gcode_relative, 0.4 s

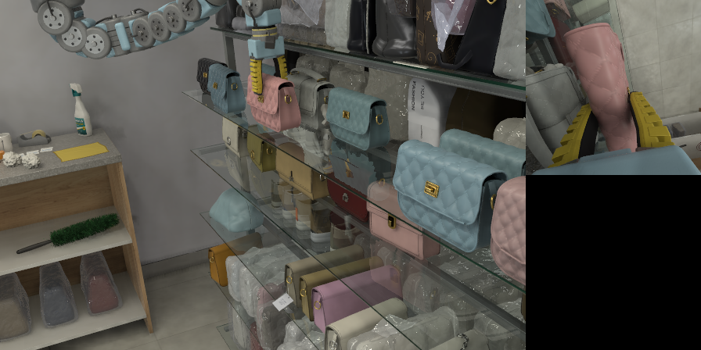R 543 -536 1393, 0 0 -100, -100 0 0, 51. Base. Camera -63 -1999 1712, 34 88 -33, 92 -39 -10

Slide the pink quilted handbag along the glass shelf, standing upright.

G91 G1 X0.0 Y0.0 Z0.0 A0.0 B0.0 C0.0 S42.2
M100 (base) 0.8 21.5 0.0
